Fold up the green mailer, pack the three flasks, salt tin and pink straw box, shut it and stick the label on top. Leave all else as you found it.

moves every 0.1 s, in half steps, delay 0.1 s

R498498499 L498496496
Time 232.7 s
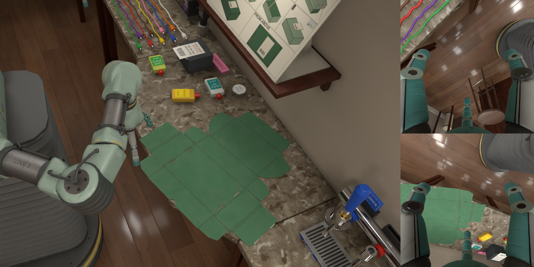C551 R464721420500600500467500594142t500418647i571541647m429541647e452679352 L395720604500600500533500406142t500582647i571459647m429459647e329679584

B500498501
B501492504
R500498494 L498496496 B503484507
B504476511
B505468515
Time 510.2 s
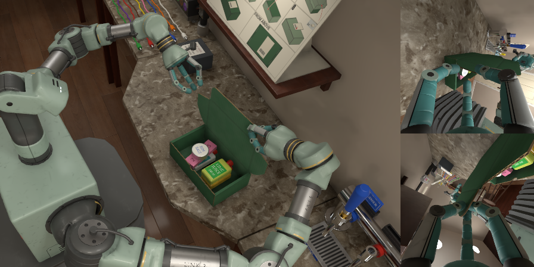C551 R552709421450547573420507441001t500489647i506504647m493504646e546706321 L510727483559558444570429501033t500525646i521487647m479488646e406709507

Rt500529480i468481469m533480468
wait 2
R497496495508500491500
R492496494513500482500
R491496492518500476500
R489498491520500473500
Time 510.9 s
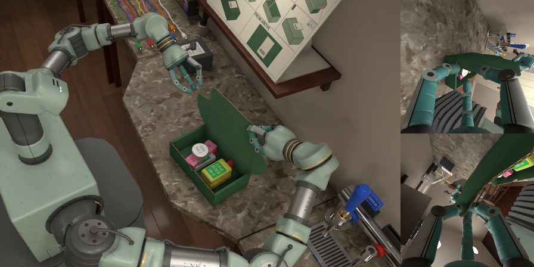C551 R551709421452546575420512441000t500491646i505504646m495503646e546707320 L510727483559558444570429501033t500525646i521487647m479488646e406709507

R486498488524500468500
R483500486528502464500
R483500486531502460500
R486502488532500459500
R492502494534498460500
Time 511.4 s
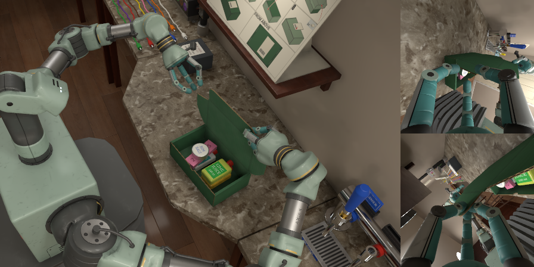C551 R549709419462543582425538446000t500491646i504505646m495503646e544712312 L510727483559558444570429501033t500525646i521487647m479488646e406709507

R498504499535498462500
R502508501535496462500
R503510503535496462500
R502514501535496462500
R499516502535496462500m534483468
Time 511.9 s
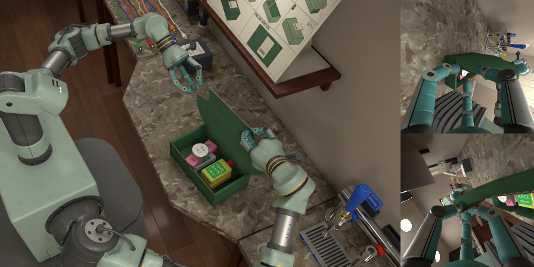C551 R550710419470532590441568456000t500490647i501506644m493501646e541720307 L510727483559558444570429501033t500525646i521487647m479488646e406709507

R497522500534496463500i475479473
R497526500534494463500t500530479i479480477
R497530500534494463500i481481478
R497534500531494463500t500531478i482481480
R497538500530494465500i484482482
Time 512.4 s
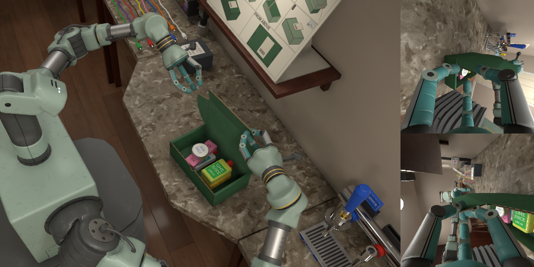C551 R550712419474517595464590474003t500488648i495504641m490496646e537729305 L509727483559558444570429501033t500525646i521487647m479488646e406709507

R499542502527492465500i481483478
R499546502527492465500t500532478
R499550502526492467500
R499552502524494468500
R500548503523494467500
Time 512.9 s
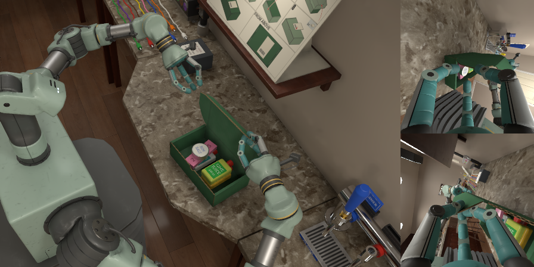C551 R549716419472504596489599493005t500486648i495501640m490494645e532739306 L509727483559558444570429501033t500525646i521487647m479488646e407709507

R500542503521494468500
R502538504520496470500
R500534506518496476500
R502530504513498482500
R502524504508498491500
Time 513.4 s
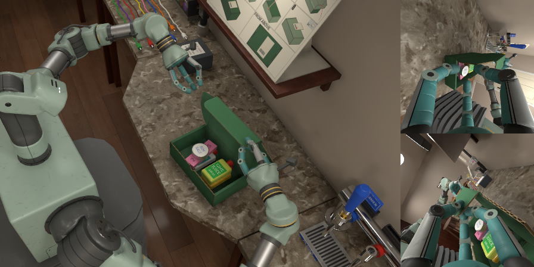C551 R550722419469495595512599509003t500486648i496504641m491497646e528747310 L509727483559558444570429501033t500525646i521487647m479488646e406709507

R500518503501500498500
R493502499491500514500
R487488494481500526500
R482476490472502536500
R481472489468504541500
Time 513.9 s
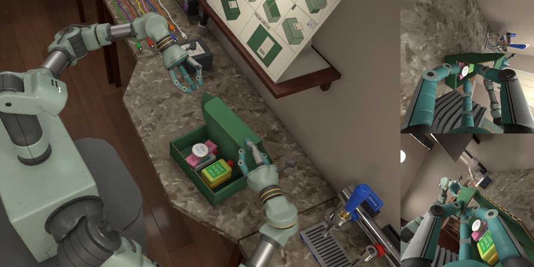C551 R550723419469494595512599510003t500486648i496505641m492498646e527748310 L510727483559558444570429501033t500525646i521487647m479488646e406709507

R479470488468506544500
R479472488468506544500
R478474489468506544500
R479478490469506540500
R485486493477506530500
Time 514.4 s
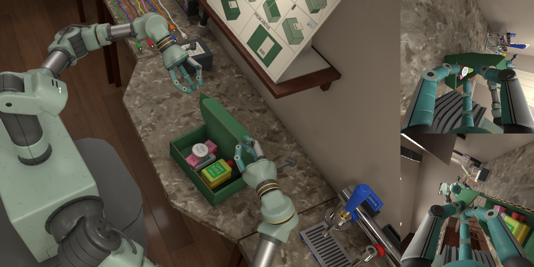C551 R547718417472506596485598490003t500487648i496505641m491498646e531739303 L510727483559558444570429501033t500525646i521487647m479488646e406709507

hold
hold
hold
R496500499
hold
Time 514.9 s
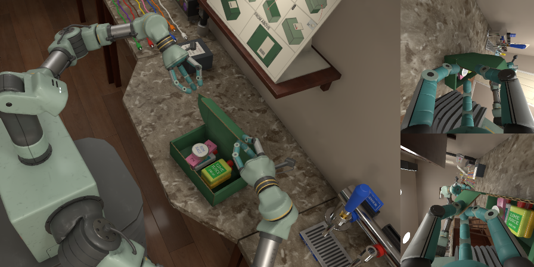C551 R546716416474512596473595481003t500487648i496505641m491498646e533734300 L510727483559558444570429501033t500525646i521487647m479488646e406709507

hold
hold
hold
Rt500521489i486488487m524490483 L504500495499502502500
Rt500504498i497498498m505498498 L511502491497502503500
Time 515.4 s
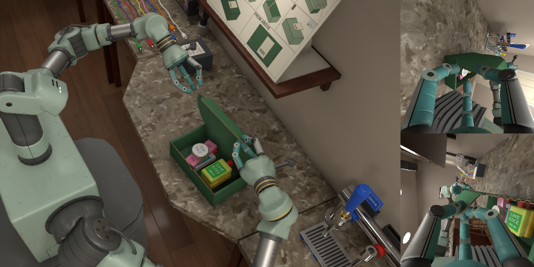C551 R545716416473512596473594481003t500487648i496505641m491498646e533734300 L510727483559558444570429501033t500525646i521487647m479488646e406709507

Rt500499500i501500500m499501500 L514504486
R498500496t500498500i502501500m498502500 L516504484498502506500
R503496474t500497499i503501500m497503500 L516504484
R513494451497498500500t500496499i508503501m494506500 L516502484496502505500
R532498438484496500500t500488498i518507503m489510500 L514502483
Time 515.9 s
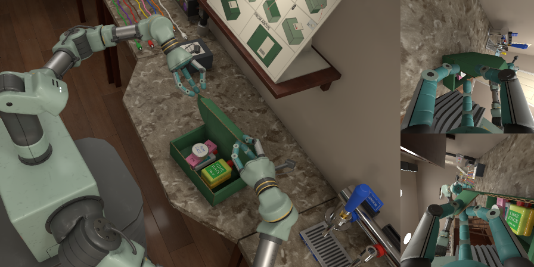C551 R546716414474512596472594480009t500482648i499507642m487499646e533734299 L513728481556559442573431501033t500525646i521487647m479488646e410709507

R548510436470492501500i519506504m491511500 L511502483499500502500
R561518447459490502500t500494499i516504503m494509500 L511504483
R567526457453488503500t500501500i509501502m498506500 L510506485
R570530470451488503500i505500501 L510506485
R574532481451488503500 L509504484
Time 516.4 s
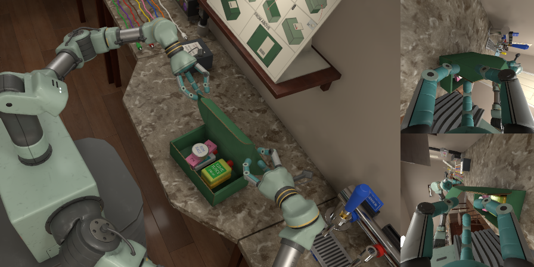C551 R556720403468532589473587459033t500473647i519512646m479511646e536724295 L515730478556559441573432502033t500525646i521487647m479488646e413710506

R572536495451488503500 L507502485
R563538509453490503500 L506502487
R533534526466492500500 L505502488
R500526537 L503502490
R479520540 L503502490
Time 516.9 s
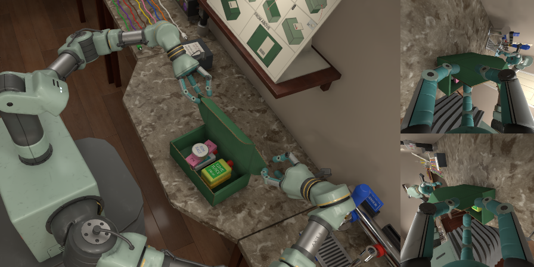C551 R568728404461556573475570433033t500475647i521512646m478512646e544711309 L517731475556559441573432502033t500525646i521487647m479488646e415710506

R473514535 L503502490
R481508523
hold
hold
R497498500
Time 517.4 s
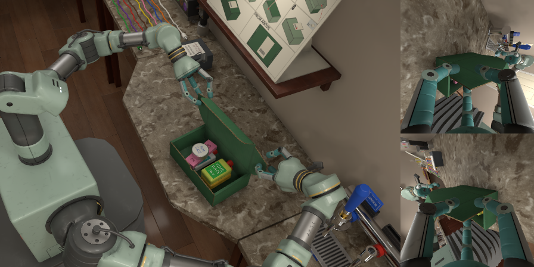C551 R565731409461558572476569431033t500475647i521512646m478512646e544713314 L518731474556559441573432502033t500525646i521487647m479488646e416711505

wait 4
L497496500
hold
hold
R495496496t500505500i497498500m504498500 L495496496501500498500t500495500i495503500m503502500
R491496495503500497500 L494498495503500497500
R490496494504500495500t500505500i496498500m504498500 L491498492504500495500t500495500m504502500
R488498493505500494500t500505500i496498500m504498500 L491498492505500494500t500495500i495503499m504502500
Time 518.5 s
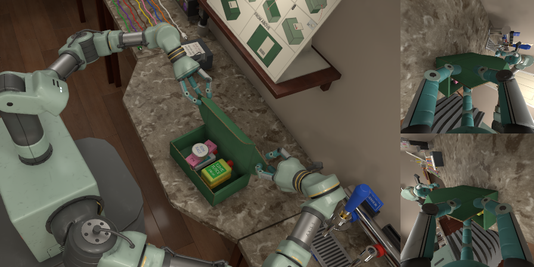C551 R565731409461557572477569432027t500479647i519511646m481511646e544713313 L518731474556559442573431501026t500521646i518489647m481489646e415711505

R488498493505500494500t500505500i496498500m504498500 L489496491505500494500t500495500i495503499m504502500
R488498493t500505500i496498500m504498500 L491496492504500493500t500495500i495503500m504502500
R491498495503500497500t500505500i496498500m504498500 L492496494t500495500m504502500
Rt500505500i496498500m504498500 Lt500495500i496502500m504502500
Rt500505500i496498500m504498500 Lt500495500i496503500m504502500
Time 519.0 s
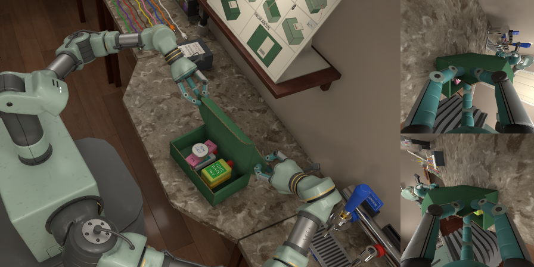C551 R563731408463557573479572434014t500486647i514508646m486508647e543714310 L516731473559558443570428499013t500513647i512493647m486492646e413712506

Rt500505500i496498500m504497500 Lt500495500i496503500m504502500
Rt500505500i496497500m504497500 Lt500495500i495503500m504503500
Rt500505500i496497500m505497500 Lt500495500i495503500m500501500
Rt500501500i495497500m500500499 Lt500499500i498501499m501501499
Rt500500499i495497499m500500499 Lt500490494i485508490m515509491
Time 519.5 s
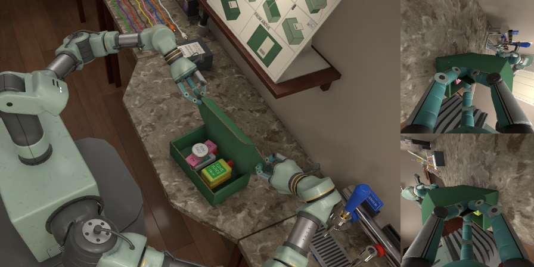C551 R563731408463557574479572434004t500492648i510505647m490506648e543714310 L516731473559558443570428499004t500507647i508496648m489493647e412712506

Rt500503499i497499499m503498499 Lt500480485i473515477m527516479
Rt500514493i486493491m518490490 Lt500473479i467519467m534520469
Rt500523486i474486479m529483479 Lt500474481i468518469m532519471
Rt500526482i470484473m532481472
Rm532481472
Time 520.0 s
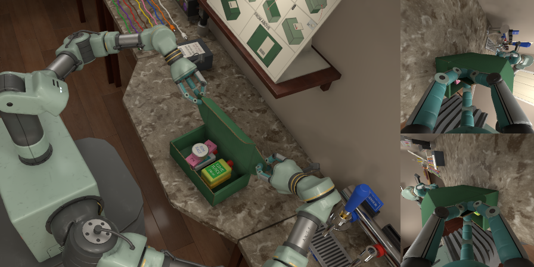C551 R563731408463557574479572434000t500495646i506503646m492505647e543714310 L516731472559558443570428499000t500505645i506497645m492495645e413712506

Rt500525482i471484473
R495496496498508499500t500527480i468482470m534480468 L496496499502494501500
R492496494495522496500 L491496495503482503500
R483496489493536496500 L486496491506468505500
R478496486490546497500 L482496485506458508500
R472496487490550497500 L478496479506452508500
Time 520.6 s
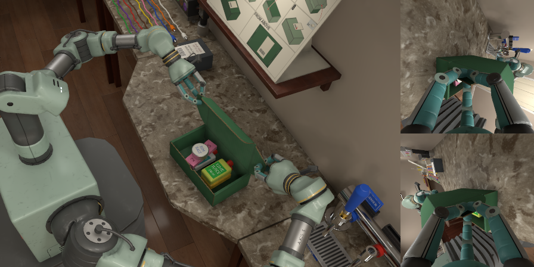C551 R562731408473559576472570435000t500495646i506503646m492505646e542715306 L516731472563560450571430505000t500505645i506497645m492495645e410712506

R468496489491550498500 L478496474504450508500
R465496492491550498500 L480496470504450508500
R461496496492550501500t500527480m533479469 L484496466504450508500
R460496501490550502500i468483469e498502496 L488496461504450508500
R458496506490550502500 L494494458502450510500
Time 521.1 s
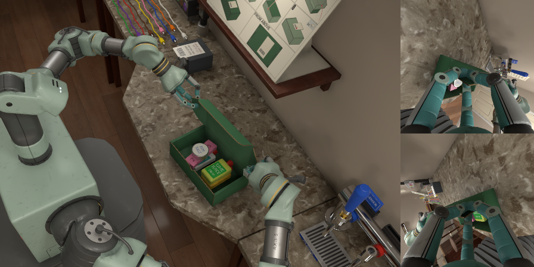C551 R557731406500565576452567443000t500495646i506502646m493506646e539715296 L512732468572566476570434527000t500505645i506498646m493494645e406709507

R458496512490550502500 L498494456501450508500
R459496518490550502500 L502494457499448510500
R462496520489550504500 L506496458499450510500
R462496523490548505500 L510496457499452510500
R467498527490546505500 L515496458499456510500
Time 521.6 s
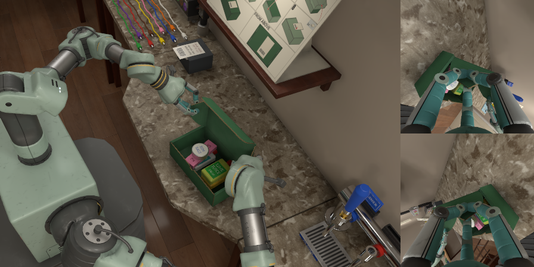C551 R551731407524570567433562459000t500495646i505504645m491505647e541714301 L512731462571570502560438550000t500505645i505496645m491495646e417706506

R468498528490544505500 L518496457498458509500m533518470e604458470
R474500528493534505500i470481471m536480467 L517498464498466509500e588454470
R479500522495520503500 L513498472i471519471m535518469e556462480
R489500509499500502500 L506500484499502502500e514482496
R501502496501476498500 L496500499500524497500e466510513
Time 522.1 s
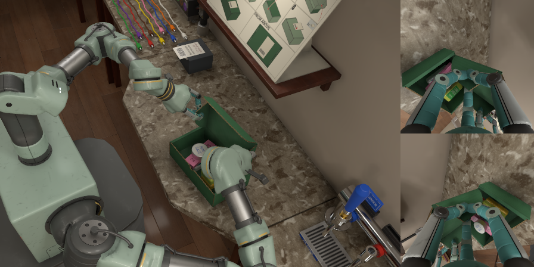C551 R547731411539573555423559476000t500495646i503504645m489505648e545710314 L514731458564574520548441565000t500505645i502495644m487496647e434698501

R509502484505460497500 L487502512501542493500
R518502479508450496500 L483500523502550491500
R525502479508446496500 L487500531501554490500
R530502480510446498500 L489500535501554490500
R526500485510454498500 L493500530499546492500
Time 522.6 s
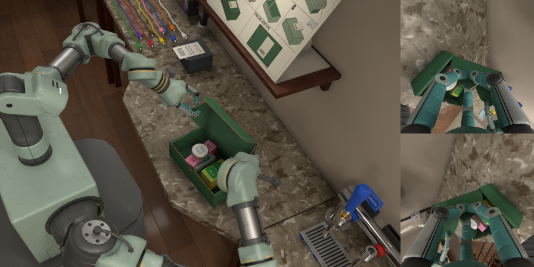C551 R551731408525570567433562460000t500495646i504504645m490504647e542713304 L512731461571571503560438550000t500505645i504496645m489496646e421702506

R518500491
L499498510
L500498503500506497500
R500498500500498500500 L499498502
R498498499
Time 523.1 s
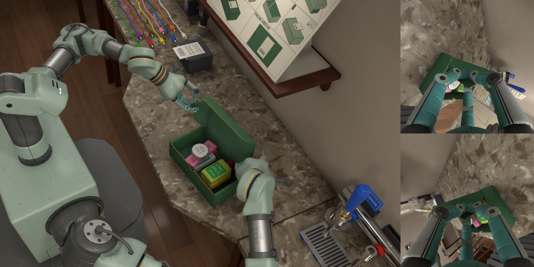C551 R553731406514568572441564452000t500495646i504503645m490504647e540715298 L512731464573568491565436540000t500505645i504497645m490496646e411704507

hold
hold
hold
R499496510501498514500 L507494495483502504500t500476482m533518470
R503492521501494530500t500515488i480488482m526487478 L516490493469504508500t500486489i480512482m524512481
R504488532502492544500t500489498i506502497m500501494 L525486492458504509500t500512499i506498497m499498496
